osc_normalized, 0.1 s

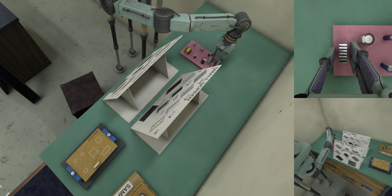R 218 660 48, 29 -6 -95, -22 -98 0, 31. Base. Camera 945 588 925, -35 -16 -92, -48 88 3

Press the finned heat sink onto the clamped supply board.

[0.002, 0.000, -0.004, 0.000, 0.000, 0.000, 1.00, 0.000, 0.000, 0.000]
